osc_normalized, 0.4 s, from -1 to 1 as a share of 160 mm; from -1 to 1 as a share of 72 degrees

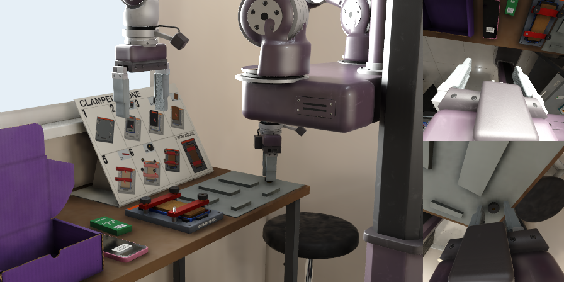R 410 -326 24, 0 0 -100, 69 -72 0, 44. L 311 269 303, 0 0 -100, 0 -100 0, 94. Base. Camera -544 1087 497, 62 -75 -22, -77 -64 0

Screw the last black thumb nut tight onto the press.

[-0.004, -0.001, -0.043, 0.000, 0.000, 0.000, 0.06, 0.000, 0.000, 0.000, 0.000, 0.000, 0.000, -1.00, 0.000, 0.000, 0.000]
